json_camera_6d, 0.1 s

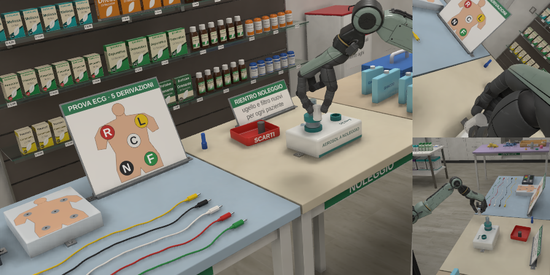R 296 -83 1272, 11 92 37, -86 -9 50, 15, tips 19 38 148, 31 72 150, 8 71 149, -14 51 68. Base. Camera 1452, -12 -92 -37
{"arm": {"position": [0.296, -0.083, 1.272], "rotation": [-0.495, 0.374, -0.784, -0.861, -0.094, 0.499], "gripper": 0.015, "thumb": [0.019, 0.038, 0.148], "index": [0.031, 0.072, 0.150], "middle": [0.008, 0.071, 0.149], "ring": [-0.014, 0.051, 0.068]}, "base": [0.000, 0.000, 0.000]}

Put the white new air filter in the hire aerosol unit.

{"arm": {"position": [0.320, -0.117, 1.307], "rotation": [-0.578, 0.370, -0.728, -0.806, -0.119, 0.579], "gripper": 0.000, "thumb": [0.021, 0.054, 0.143], "index": [0.029, 0.062, 0.147], "middle": [0.007, 0.064, 0.147], "ring": [-0.014, 0.051, 0.068]}, "base": [0.000, 0.000, 0.000]}
